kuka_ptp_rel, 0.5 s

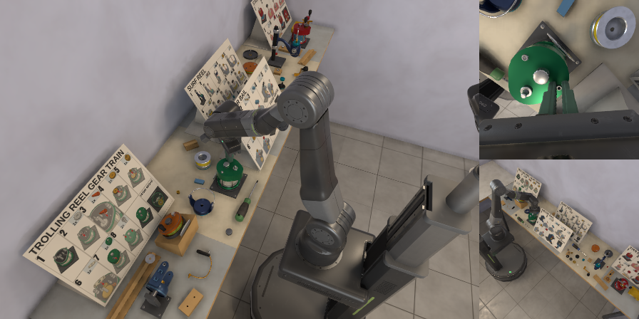R joints 13 29 94 0 57 118, 473 -161 915, 0 0 -100, 76 -65 0, 8. Torso joints 394. Base. Camera 151 523 1822, 24 -59 -77, -92 -38 0

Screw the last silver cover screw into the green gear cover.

PTP_REL {A1 0.07, A2 -0.09, A3 0.11, A4 0.14, A5 -0.23, A6 0.20}
GRIP(23.0)
